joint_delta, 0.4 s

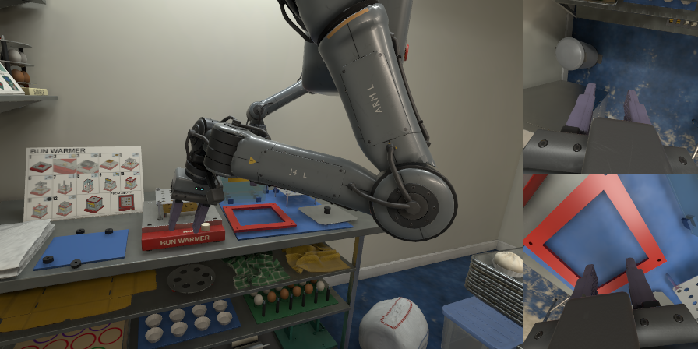R joints 67 61 -100 100 -61 -16 111, 396 -358 160, 0 0 -100, 26 -97 0, 42. L joints -34 4 3 137 -34 -82 -10, 296 224 217, 34 0 -94, -68 -70 -25, 42. Torso joints 673. Base. Camera -79 687 482, 38 -89 -25, -91 -40 5

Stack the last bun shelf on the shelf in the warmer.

R481645463494583542047500 L500502499500500500502500 B500500500
